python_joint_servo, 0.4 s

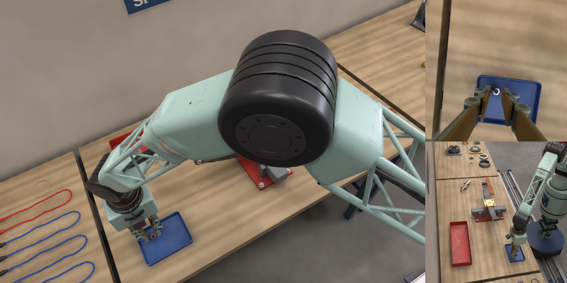R joints -44 51 86 0 42 45, 668 616 51, 0 0 -100, -2 -100 0, 28. Torso joints 158. Base. Camera 224 539 960, 57 -23 -79, -48 -87 -9
arm.servo_j([-0.769, 0.897, 1.506, -0.003, 0.736, 0.792])
arm.gripper.move(0.028)
torso.move(0.158)
base.move(0.000, 0.000, 0.000)

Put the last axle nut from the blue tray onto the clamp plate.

arm.servo_j([-0.769, 0.920, 1.509, -0.003, 0.712, 0.792])
arm.gripper.move(0.000)
